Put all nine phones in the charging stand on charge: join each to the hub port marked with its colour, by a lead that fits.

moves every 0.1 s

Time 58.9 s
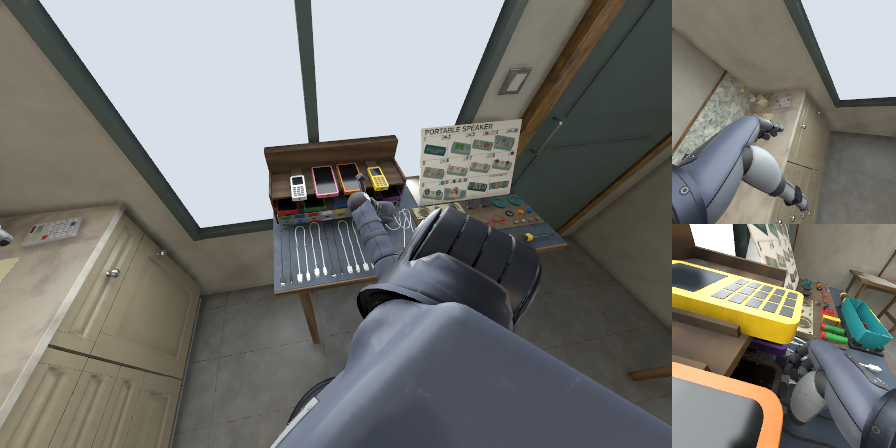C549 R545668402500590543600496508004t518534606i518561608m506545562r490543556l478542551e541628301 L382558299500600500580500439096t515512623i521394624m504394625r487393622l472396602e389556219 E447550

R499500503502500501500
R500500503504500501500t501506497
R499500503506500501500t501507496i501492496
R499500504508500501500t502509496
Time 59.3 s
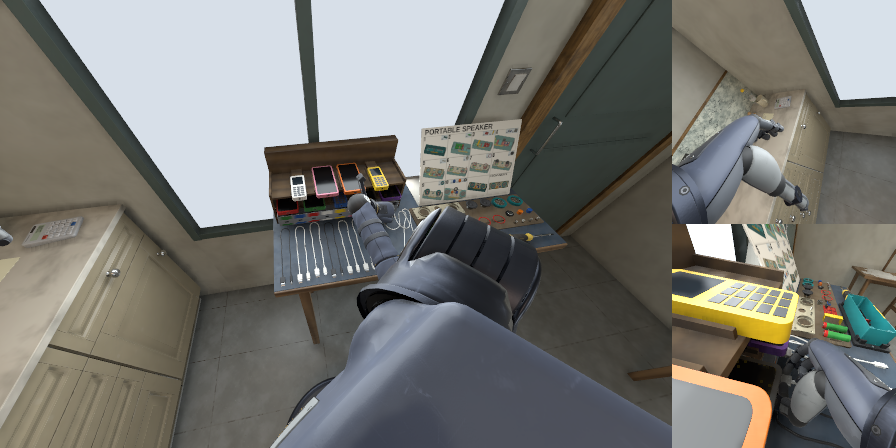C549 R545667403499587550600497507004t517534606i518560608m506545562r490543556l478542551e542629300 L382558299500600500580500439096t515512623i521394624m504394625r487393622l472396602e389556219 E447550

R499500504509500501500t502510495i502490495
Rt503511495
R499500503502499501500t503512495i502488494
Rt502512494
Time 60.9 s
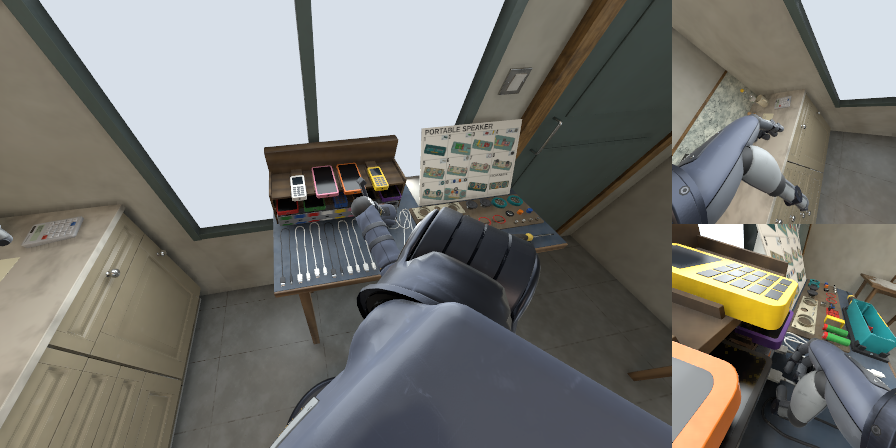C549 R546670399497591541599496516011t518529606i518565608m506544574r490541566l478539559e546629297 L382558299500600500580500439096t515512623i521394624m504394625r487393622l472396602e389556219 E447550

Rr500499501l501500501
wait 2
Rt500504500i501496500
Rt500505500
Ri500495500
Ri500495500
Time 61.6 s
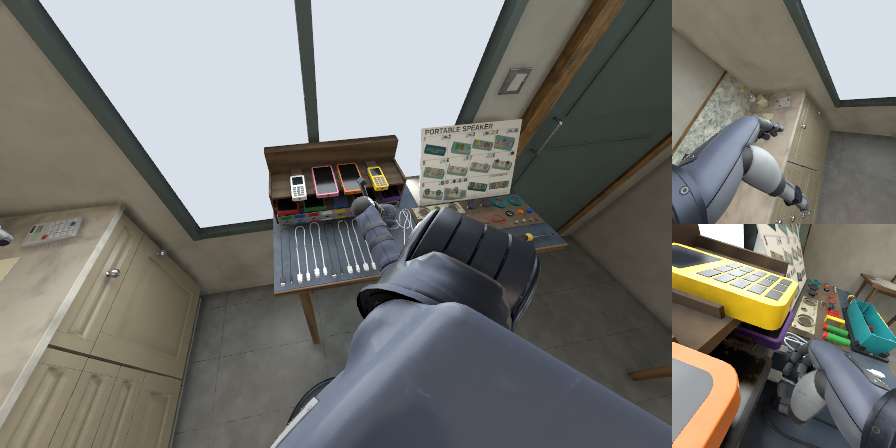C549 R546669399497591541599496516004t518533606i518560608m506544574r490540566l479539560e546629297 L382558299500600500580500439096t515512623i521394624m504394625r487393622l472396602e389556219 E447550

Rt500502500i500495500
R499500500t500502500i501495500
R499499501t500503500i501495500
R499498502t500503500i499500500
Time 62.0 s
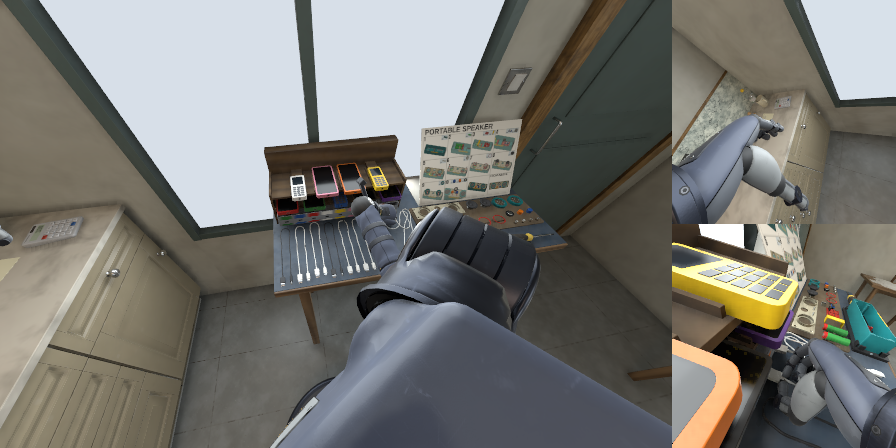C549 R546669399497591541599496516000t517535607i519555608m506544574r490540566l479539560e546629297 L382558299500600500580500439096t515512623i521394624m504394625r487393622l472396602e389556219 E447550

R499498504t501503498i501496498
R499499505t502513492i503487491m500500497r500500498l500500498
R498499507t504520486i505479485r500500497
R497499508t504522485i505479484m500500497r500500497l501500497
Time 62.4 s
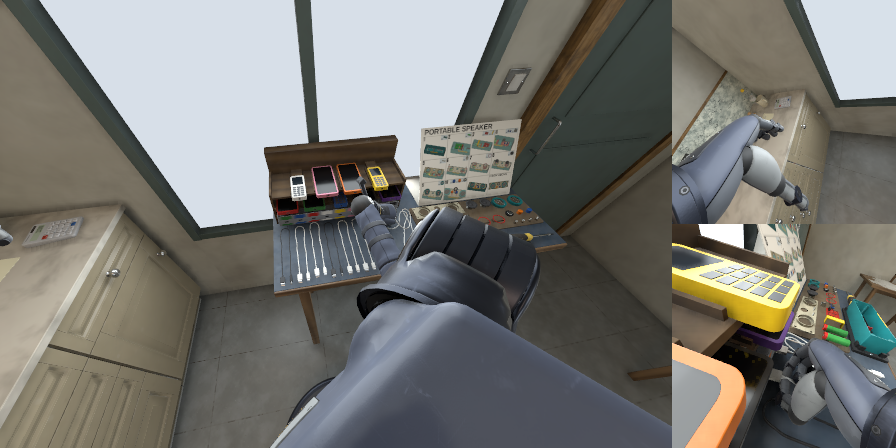C549 R546669400497591540599496516000t517539604i520551605m507544572r490540564l479539558e545629299 L382558299500600500580500439096t515512623i521394624m504394625r487393622l472396602e389556220 E447550

R497498509t504520487i504481487m500500497r500500497
R497497510m500500497r500500497l501500498
R496497510m500500497r500500497l500500498
R496498510t504520487i504481487m500500497r500500497l500500498
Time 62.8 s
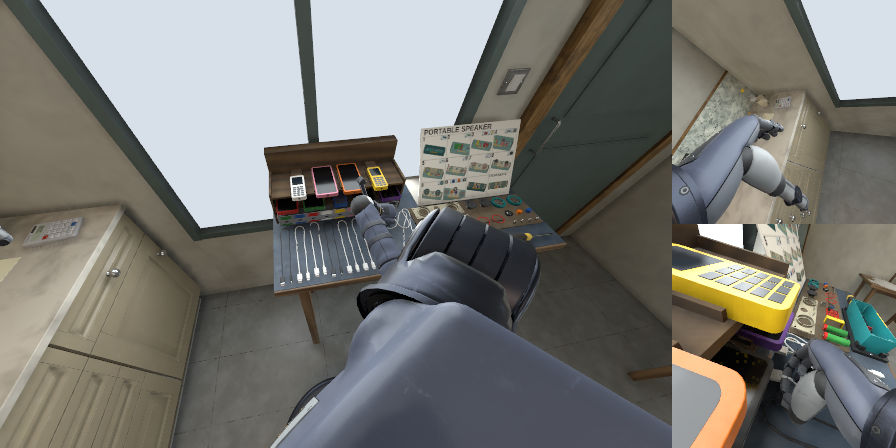C549 R546669400497591540599496516000t517540604i520550605m507544569r490540561l479539555e545629300 L382558299500600500580500439096t515512623i521394624m504394625r487393622l472396602e389556220 E447550

Rm500500497r500500497l500500498
hold
Rt504520486m500500497r500501498l500501498
hold
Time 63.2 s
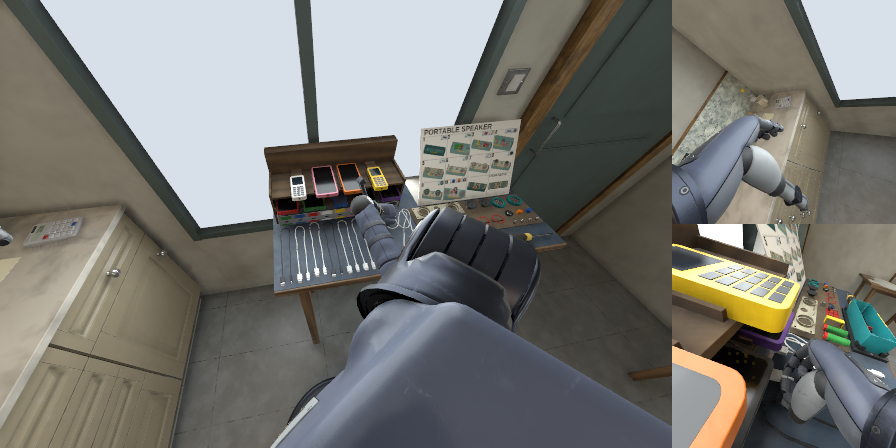C549 R546669400497591541599496515000t517541604i520551605m507544565r491540558l479540553e545629300 L382558299500600500580500439096t515512623i521394624m504394625r487393622l472396602e388556220 E447550

hold
R497498507t503514491i503487491m500500501r500500501l500500501
R497498504t501501499i500501499m500500504r500500504
R498498502t501491503i499511502m499499509r499500508l500499505
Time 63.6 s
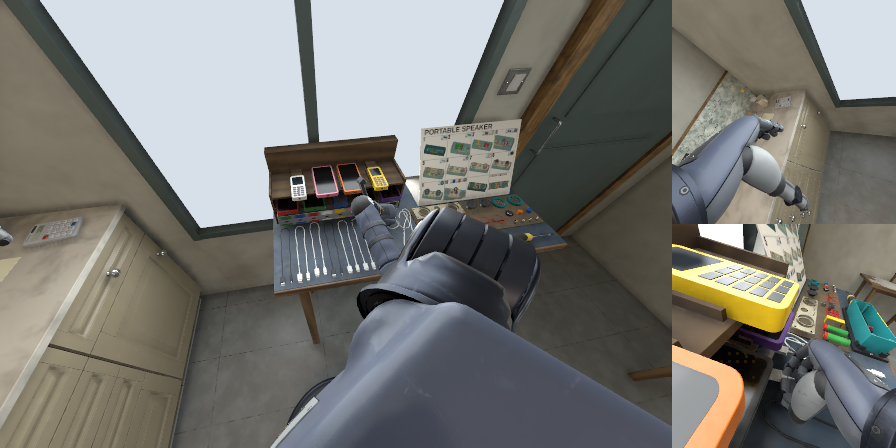C549 R546669399497591541599496516000t517541604i519552605m507544565r491540559l479540553e545629298 L382558299500600500580500439096t515512623i521394624m504394625r487393622l472396602e388556220 E447550

R498497499t501489502i498512502
R500495497t501488503i498512502m500500506r500500504
R502494494t500495501i499508501m500500504l500500502
R504494490500501500500t500499500i499505500m500500503r500500501
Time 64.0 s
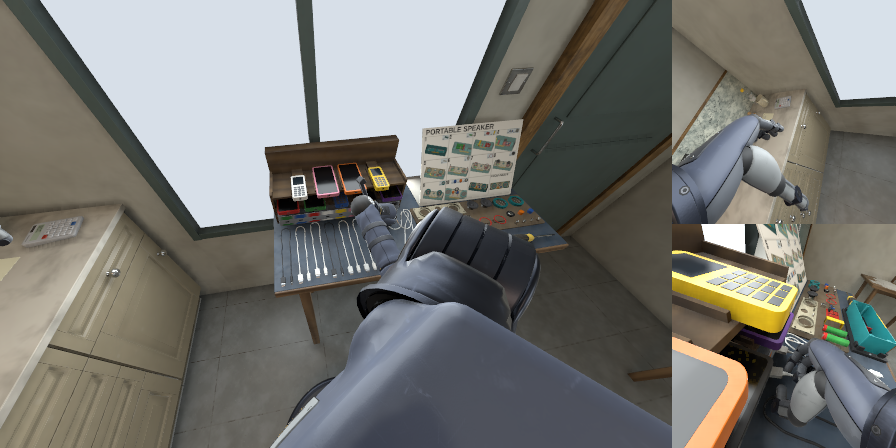C550 R546668398497591541599496516011t518529607i518565608m506543574r490540566l478539557e546629296 L382558299500600500580500439096t515512623i521394624m504394625r487393622l472396602e389556219 E447550

R504494489501500500500t500502500i499500500m500500501l500500502 L502499499
R502496491501500500500i500497500m500500499 L500500499
R500497494501500500500t500501500i501496500l501500501e506500495 L499500500
hold
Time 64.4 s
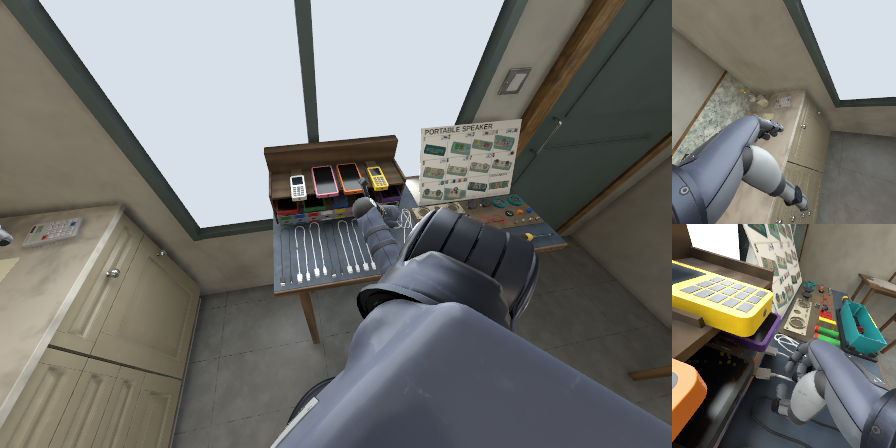C549 R547666394497591542599496516008t518531607i518564608m506543575r490540566l478539559e548630293 L382558299500600500580500439096t515512623i521394624m504394625r487393622l472396602e389556219 E447550

hold
hold
hold
R501503504t500499500i499501500
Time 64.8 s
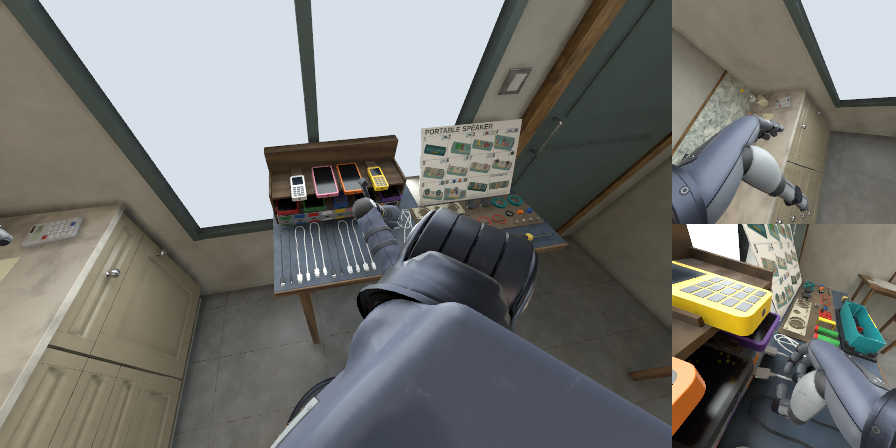C549 R547666394497591542599496516008t518531607i518563608m506543575r490540566l479539559e548630293 L382558299500600500580500439096t515512623i521394624m504394625r487393622l472396602e389556219 E447550

R502507509499500500500
R502509511
R501508510499500500500
R500504506
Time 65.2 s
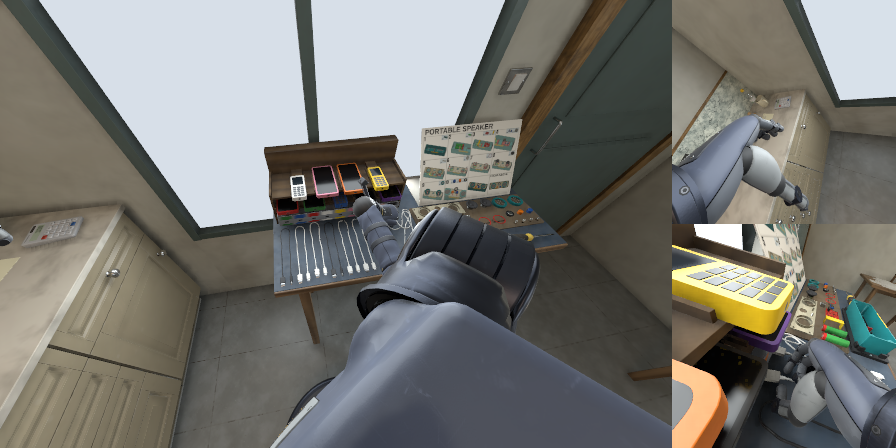C550 R547669399497591541599496516009t518530607i518564608m506543574r490540566l479539559e547629296 L382558299500600500580500439096t515512623i521394624m504394625r487393622l472396602e389556219 E447550

L500500499
hold
hold
hold
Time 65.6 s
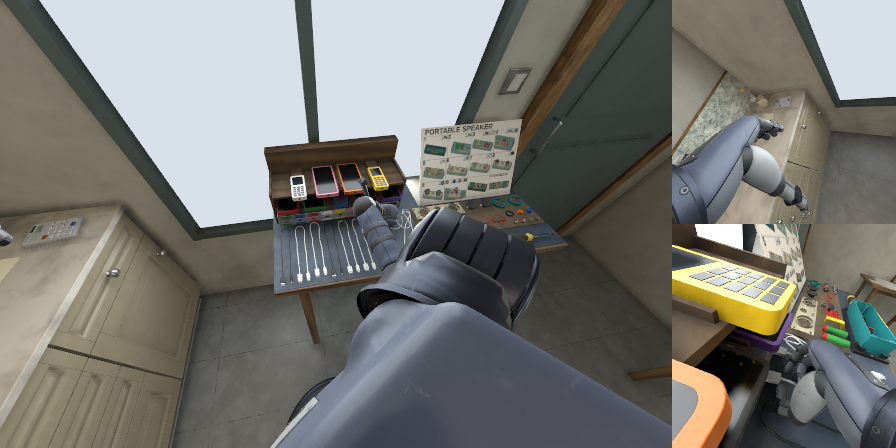C549 R547669399497591541599496516009t518530607i517564608m506543574r490540566l479539559e547629297 L382558299500600500580500439096t515512623i521394624m504394625r487393622l472396602e389556219 E447550

Rt500505500i501495500
hold
Ri501494500
Rt500497500i500494500
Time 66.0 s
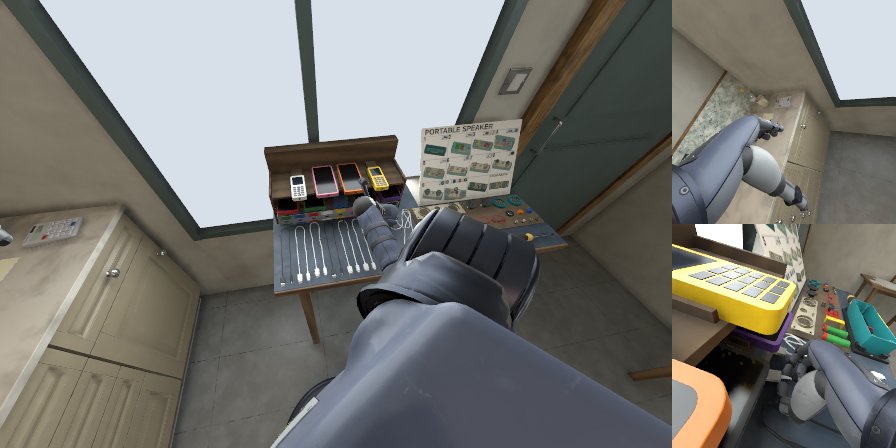C549 R547669399497591541599496516002t517534607i519558608m506543574r490540566l479539559e547629297 L382558299500600500580500439096t515512623i521394624m504394625r487393622l472396602e389556219 E447550

Ri500494500
Ri501494499
R498499501i501494499
R496499501i501495499
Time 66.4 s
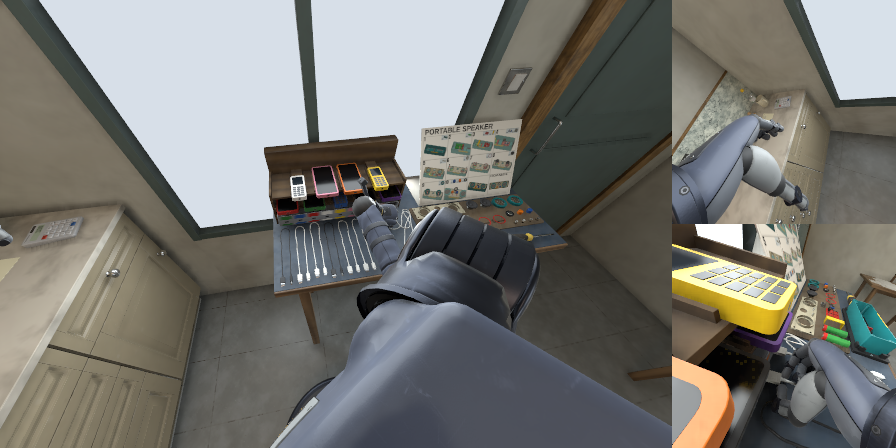C549 R547669399497591541599496516003t517530607i519552608m506543574r490540566l479539559e546629297 L382558299500600500580500439096t515512623i521394624m504394625r487393622l472396602e389556219 E447550

R495499503i501495498
R496499506t501510495i502491494m500500498r500500498l500500499
R496498508t502520490i503484488m500500497r500500497l500500497
R495498508t503525485i505480483m500500497r500500497
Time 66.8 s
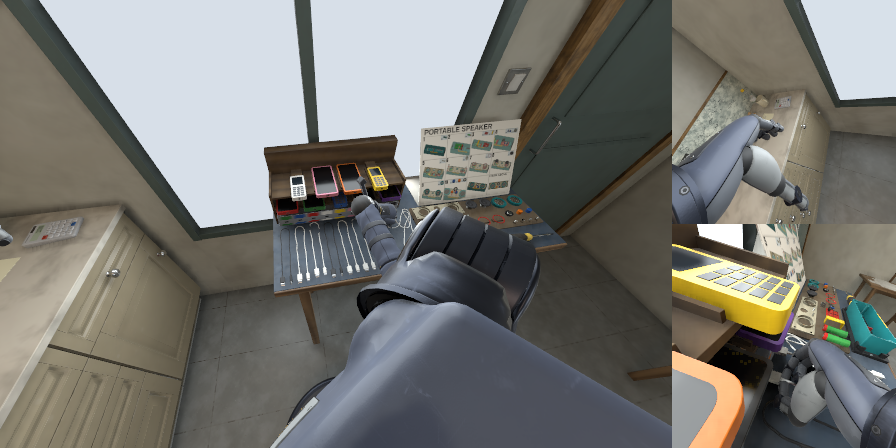C549 R546669400498591541599496516000t517536604i520548606m506543572r490540564l479539557e545629299 L382558299500600500580500439096t515512623i521394624m504394625r487393622l472396602e389556220 E447550

R495498509t504523486m500500497r500500497l501500497
Rm500500497r500500497
R495497510t504521487i505480484m500500497r500500497l501501498
Rm500500497r500500497l500500498
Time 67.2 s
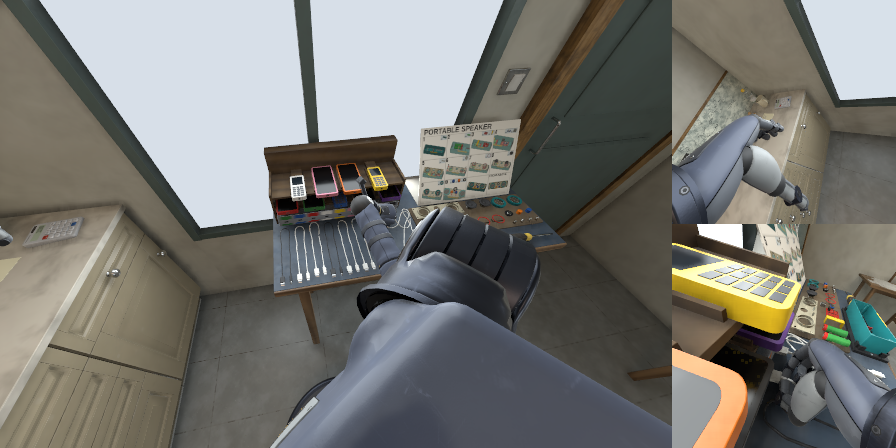C549 R546670400498591541599496515000t517538604i520548605m506544568r490540561l479540554e545629300 L382558299500600500580500439096t515512623i521394624m504394625r487393622l472396602e388556220 E447550

Rt504521486m500500497l500500498
Rm500500497r500501497l500500498
hold
Rt504521486i505479483m500500497l500501499
R495498510
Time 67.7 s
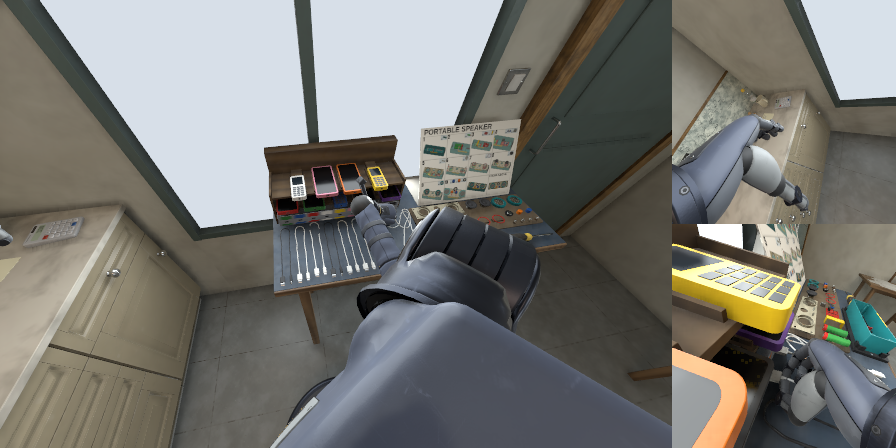C549 R546670400498591541599496515000t517539604i520548606m507544565r490541557l479540552e545629300 L382558299500600500580500439096t515512623i521394624m504394625r487393622l472396602e388556220 E447550

R495499509m500501498r500501499l500501499
R495500509
hold
R496499508t504521486r499501499
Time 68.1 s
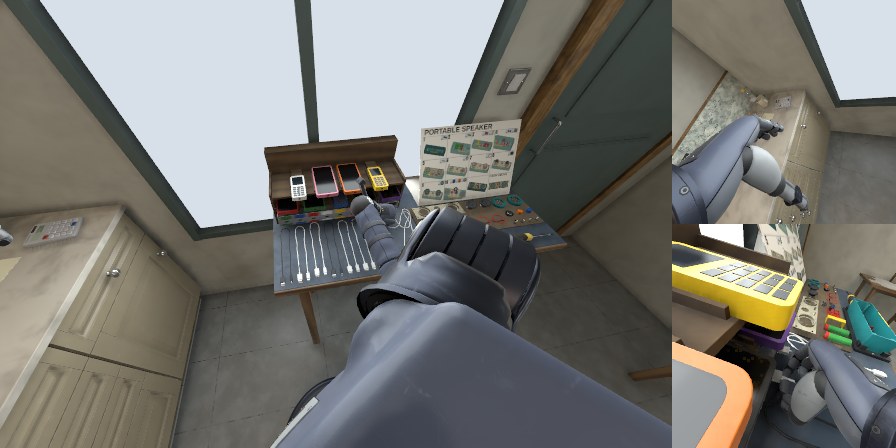C549 R546670401497591541599496515000t517539605i520548606m507545563r490542557l478541551e545629299 L382558299500600500580500439096t515512623i521394624m504394625r487393622l472396602e388556220 E447550

R496499506t504522485
Rr500501499
hold
hold
R497498504
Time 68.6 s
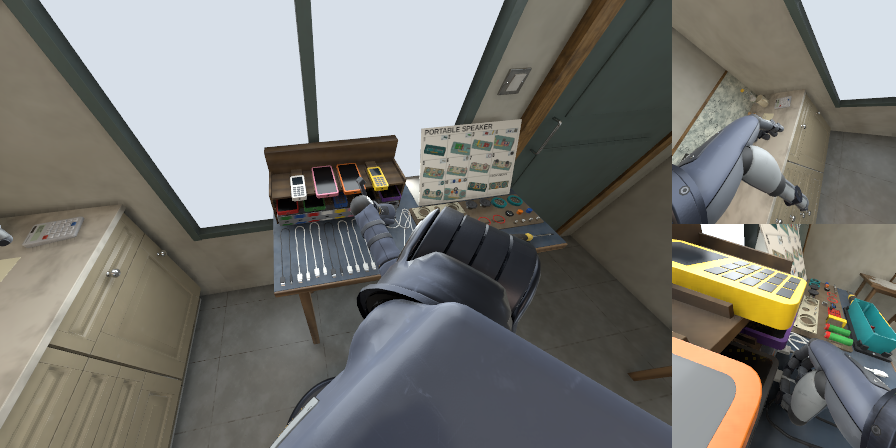C549 R546670401497591541599496516000t517539605i520548606m507545563r490543556l478541551e545629299 L382558299500600500580500439096t515512623i521394624m504394625r487393622l472396602e389556220 E447550

R498498502t503515491i503487489m500500502r500499502l500500501
R498498501t501503498i500502498m500499507r500498506l501498505
R498497499t500493501i498514501
R499495498t501491502i498515502m500500508l501499506
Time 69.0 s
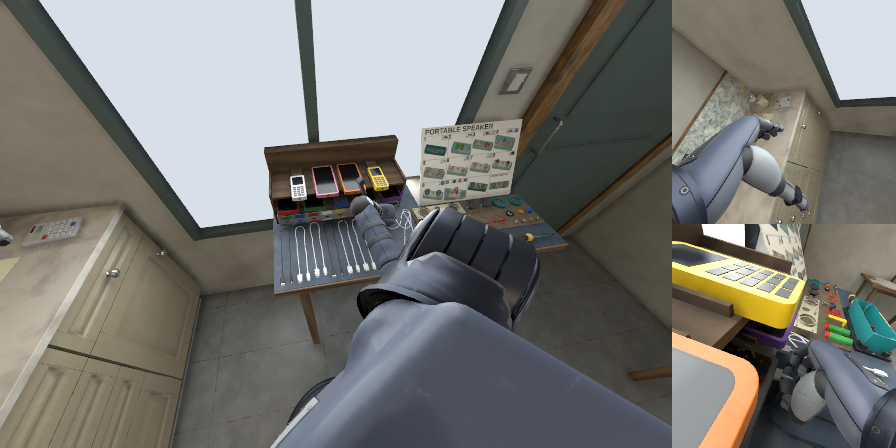C549 R545670400497591541599496516000t517536605i519557606m507544569r490541561l479539556e545629298 L382558299500600500580500439096t515512623i521394624m504394625r487393622l472396602e389556219 E447550

R500494496t500491503i498514502m499500507r500500502
R501495493t500496501i499505501m500499504r500500502l500500503
R502495490t500499500i500500501m500500501r500500502
R501493485500497500500i500498500r500500502
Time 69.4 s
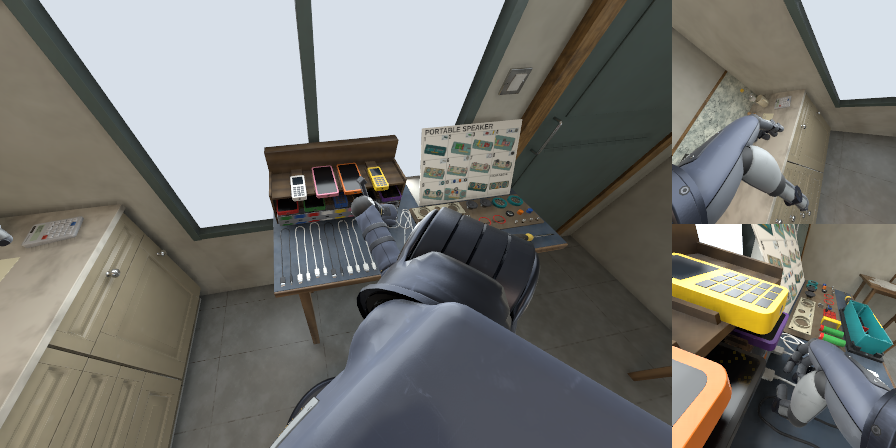C549 R546667396497591541598496517009t518530606i518565608m506543574r490541564l479539559e546629296 L382558299500600500580500439096t515512623i521394624m504394625r487393622l472396602e389556219 E447550

R501492481500493500500r500500502
R500491480500483500500e529499473
R500492480500474500500e543493469
R500494480500467501500i500499500e551485469
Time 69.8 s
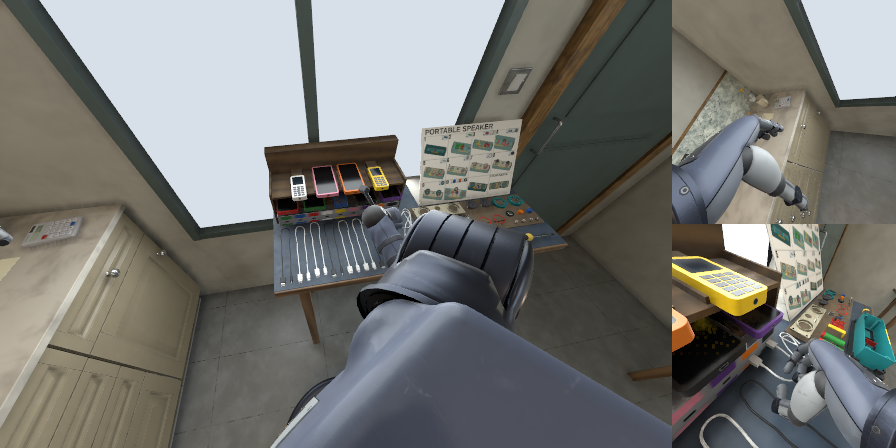C549 R546664388488591539592495540008t518530606i518564608m506543574r490541565l479539559e559628284 L382558299500600500580500439096t515512623i521394624m504394625r487393622l472396602e389556219 E447550

R499495482500464501500e556477472
R497496482500463500500e558470479
R494497482500462501500e558462487
R492497482500462501500e556454498
